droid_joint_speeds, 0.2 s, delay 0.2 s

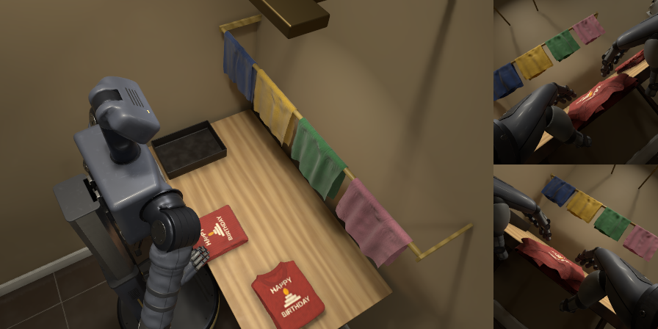R joints -33 22 -51 71 40 71 -31, 159 -107 813, 76 21 -62, 59 16 79, 88, tips 16 -5 124, 21 98 125, 4 99 125, -12 99 122, -27 97 106. L joints -17 24 -76 71 -125 -71 138, 172 28 814, 72 -33 -61, -56 25 -79, 88, tips 15 5 124, 21 -98 125, 4 -99 126, -13 -99 122, -28 -99 105. Torso joints 881. Base. Camera -44 -658 2248, 36 47 -81, 83 -56 4

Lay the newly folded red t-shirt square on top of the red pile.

[0.03, 0.01, 0.02, 0.04, 0.02, -0.06, 0.00, 0.07, 0.000, 0.000, 0.000, 0.000, 0.000, 0.000, 0.000, 0.000, 0.000, 0.000, 0.000, 0.000, -0.005, 0.002, 0.000, 0.04, 0.00, 0.01, 0.02, 0.02, 0.05, 0.00, 0.08, 0.000, 0.000, 0.000, 0.000, 0.000, 0.000, 0.000, 0.000, 0.000, 0.000, 0.000, 0.000, 0.000, 0.000, 0.000, 0.000, 0.000, 0.000, 0.00]
